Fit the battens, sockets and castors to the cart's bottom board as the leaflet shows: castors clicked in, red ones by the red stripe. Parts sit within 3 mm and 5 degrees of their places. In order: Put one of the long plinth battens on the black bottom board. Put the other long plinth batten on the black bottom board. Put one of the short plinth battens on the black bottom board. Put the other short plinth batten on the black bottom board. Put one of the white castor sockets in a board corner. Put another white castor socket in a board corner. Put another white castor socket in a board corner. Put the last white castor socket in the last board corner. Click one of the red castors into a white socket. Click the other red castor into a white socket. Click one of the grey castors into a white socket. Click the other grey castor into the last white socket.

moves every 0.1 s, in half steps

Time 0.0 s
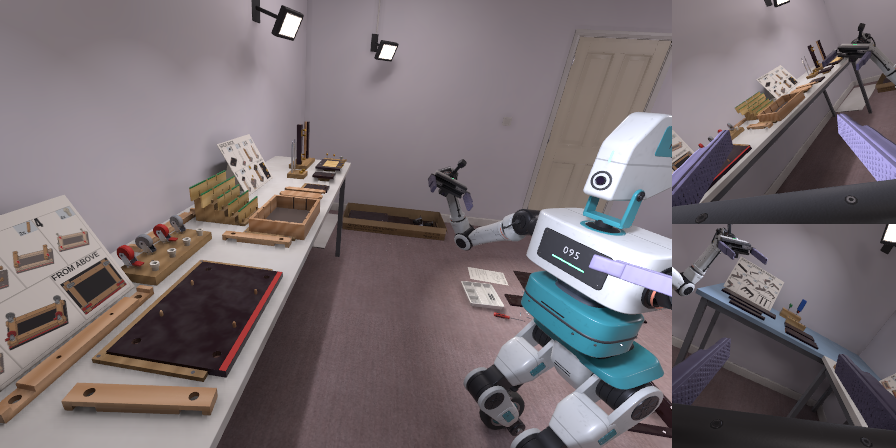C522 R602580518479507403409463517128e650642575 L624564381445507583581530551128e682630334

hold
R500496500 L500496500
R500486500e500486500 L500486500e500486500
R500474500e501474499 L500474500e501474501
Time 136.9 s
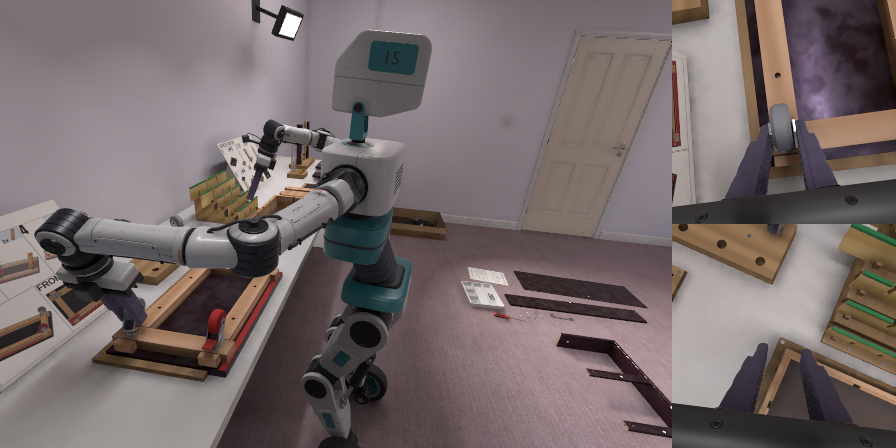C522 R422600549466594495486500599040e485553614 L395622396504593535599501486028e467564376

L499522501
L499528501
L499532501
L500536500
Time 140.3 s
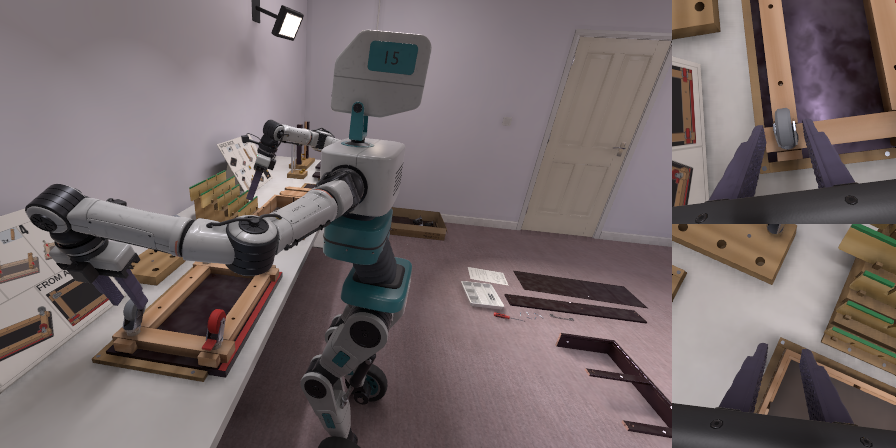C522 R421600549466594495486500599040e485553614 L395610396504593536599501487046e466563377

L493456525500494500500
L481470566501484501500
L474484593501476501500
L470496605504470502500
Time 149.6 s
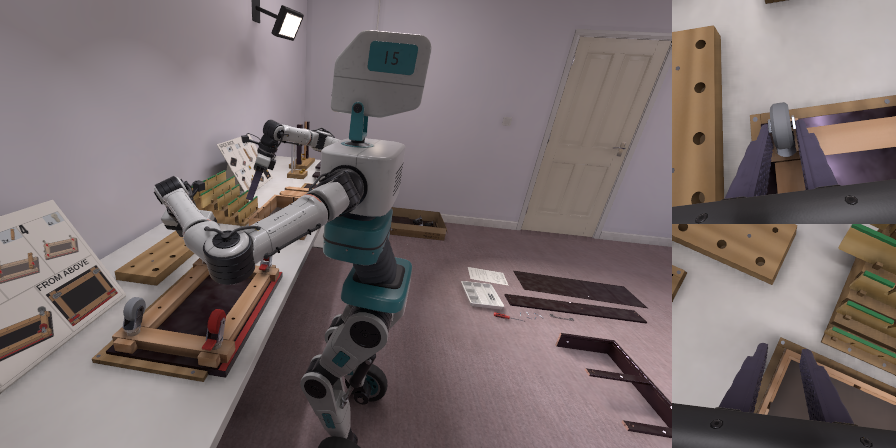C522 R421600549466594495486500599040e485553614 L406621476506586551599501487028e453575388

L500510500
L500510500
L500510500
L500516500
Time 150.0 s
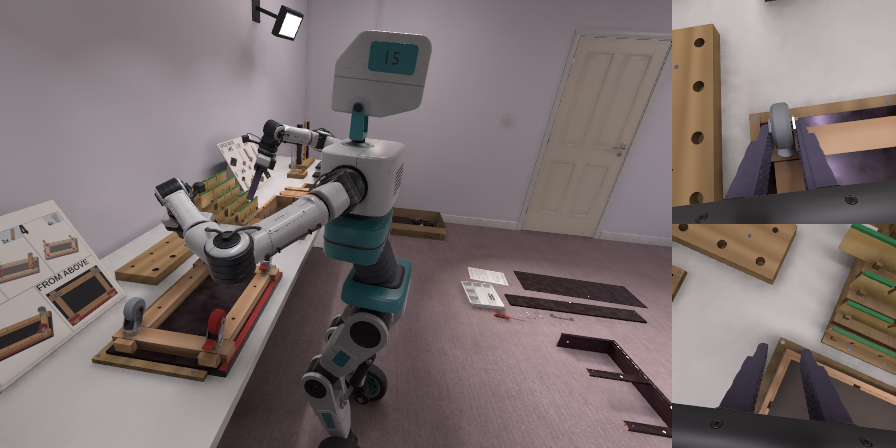C522 R422600549466594495486500599040e485553614 L406622476506586551599501487028e453575388

L500520500
L500526500
L500530500
L499534501
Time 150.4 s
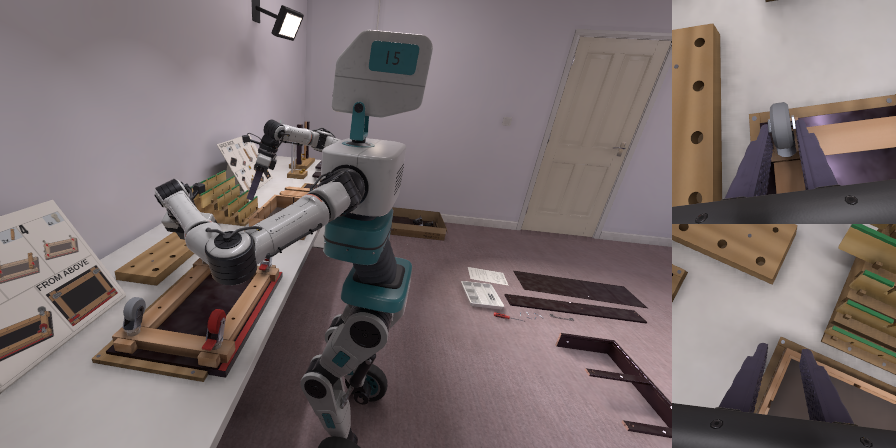C522 R422600549466594495486500599040e485553614 L406622476506585552599501487028e453575388

L500536500
L499538499
hold
hold
L499516499
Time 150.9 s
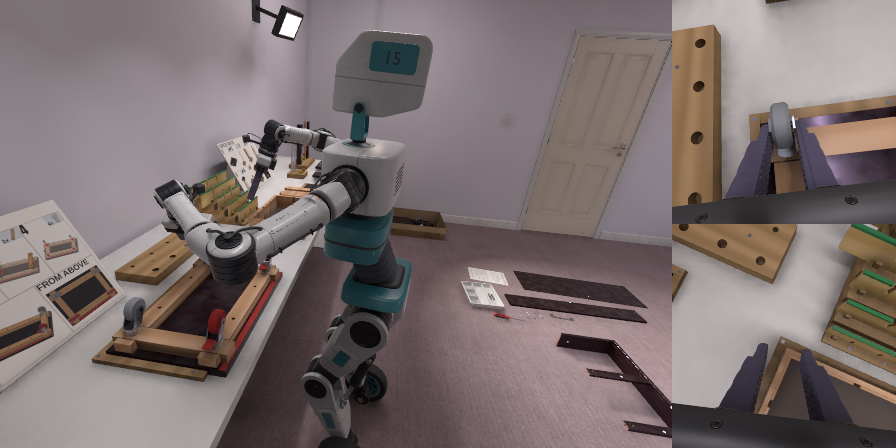C522 R422600549466594495486500599040e485553614 L406622476506585552599501487028e454575388

L499498499
L500494500
hold
hold
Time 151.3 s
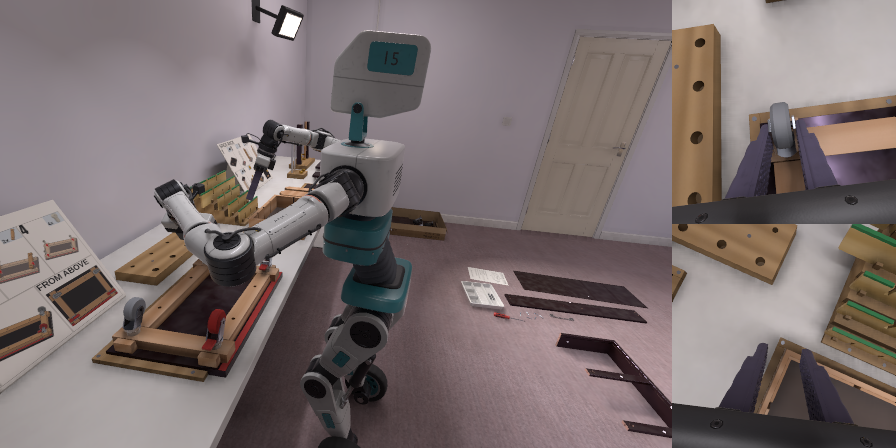C522 R421600549466594495486500599040e485553614 L406622476506585552599500488028e454575387

hold
L500498500500500500500
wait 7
L500500500500500500518
hold
hold
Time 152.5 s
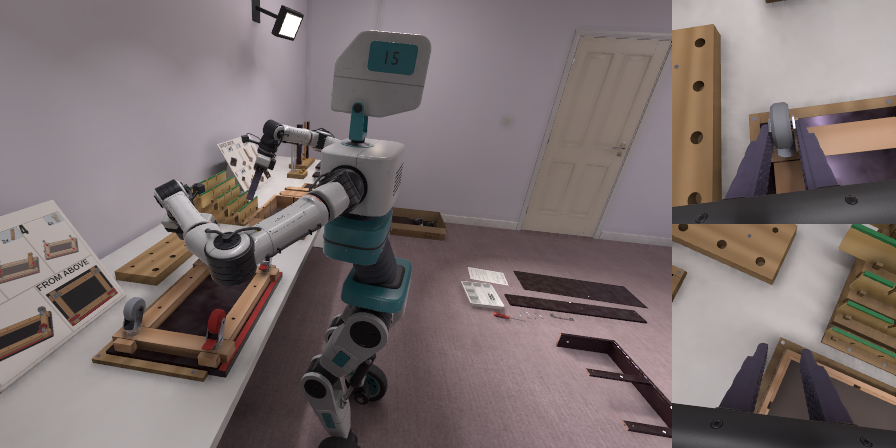C522 R421600549466594495486500599040e485553614 L406622476506585552599500488028e454575387

hold
hold
hold
hold
L500492500
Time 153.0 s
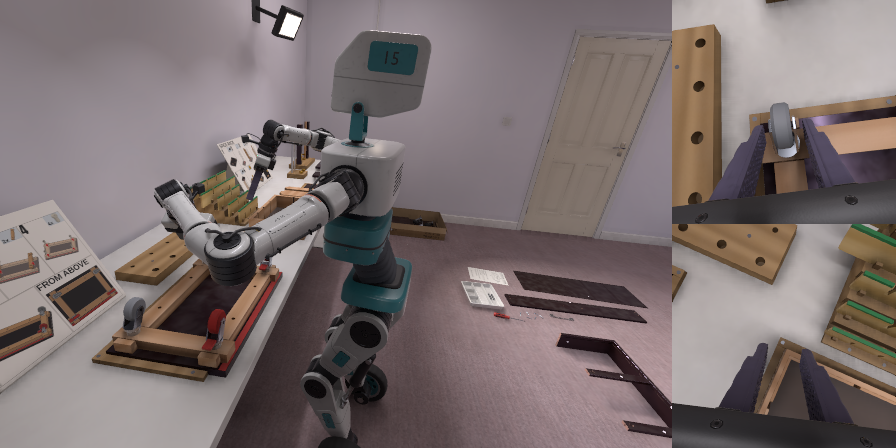C522 R421600549466594495486500599040e485553614 L406622476506585552599500488046e454575387

L500478500497502500500
L500462500
L500454500
L500448500
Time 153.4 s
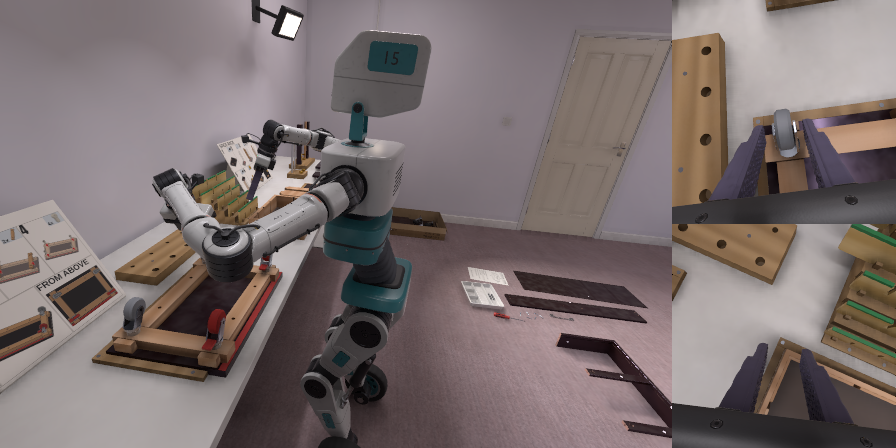C522 R421600549466594495486500599040e485553614 L406614476507586551599500487046e452574388

L500446500500500500512
L502448493497492500500
L505450485492480500526
L508454476487470498500
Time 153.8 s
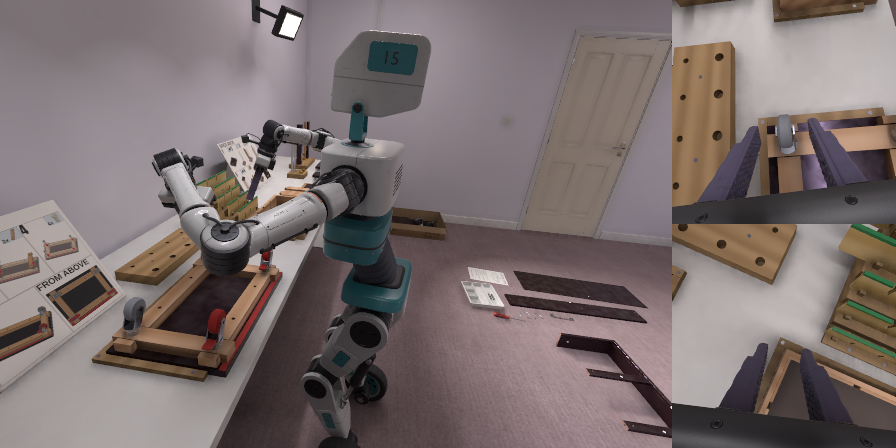C522 R421600549466594495486500599040e485553614 L406604475504587550600500492058e451570388

L508460474485466498516
L510466472485466498500
L510470472486468499505
L508476476489472499500
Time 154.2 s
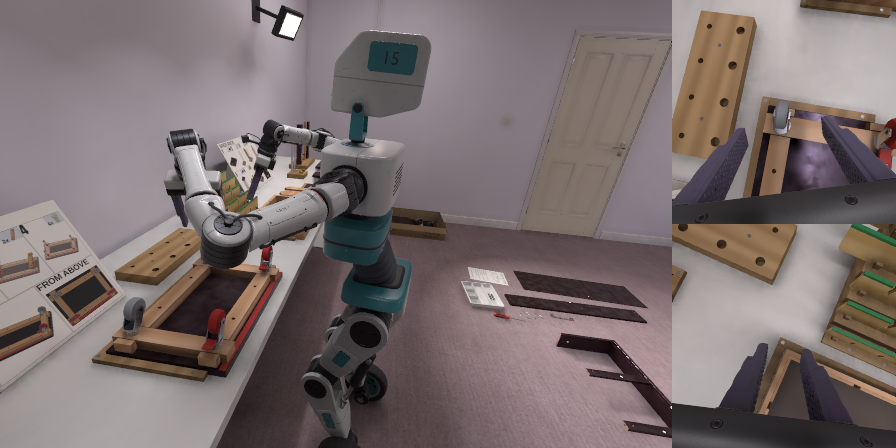C522 R421600549466594495486500599040e485553614 L409594468492592538598500520090e452566387

L507482483490480498500
L503490492493490498500
hold
L500500500500500500500
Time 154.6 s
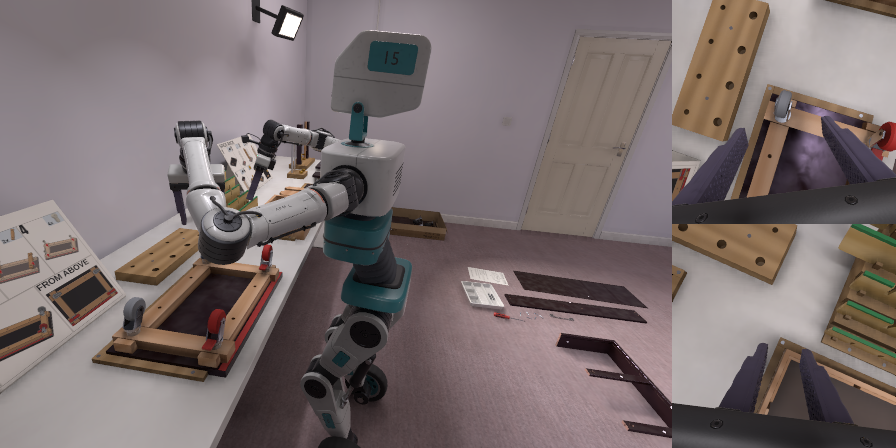C522 R421600549466594495486500599040e485553614 L410592466489594532595501530090e451564388

hold
hold
hold
hold
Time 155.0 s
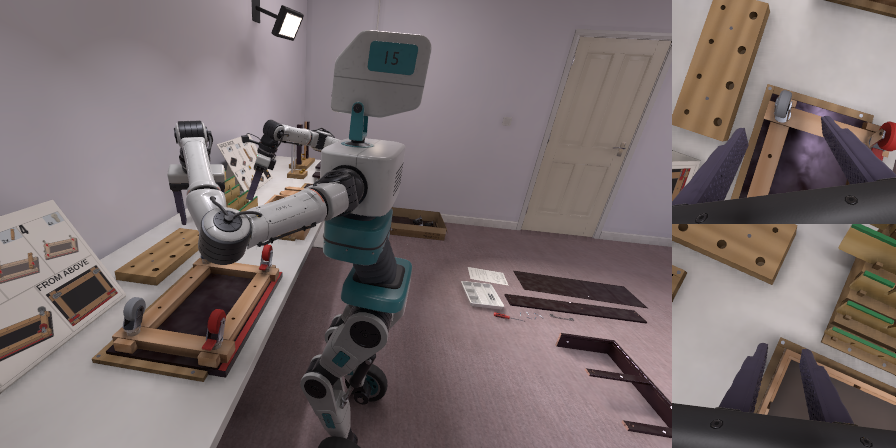C522 R421600549466594495486500599040e485553614 L410592466489594532595501530090e451564387

hold
hold
hold
hold
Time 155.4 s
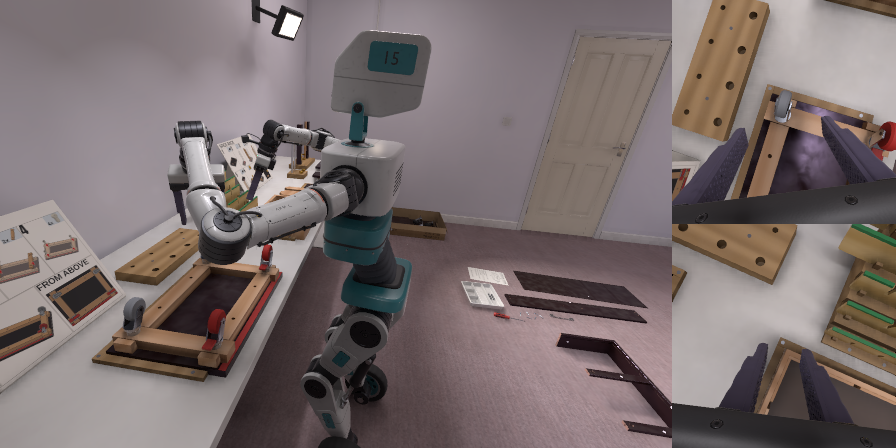C522 R421600549466594495486500599040e485553614 L410592466489594532595501530090e451564387

done
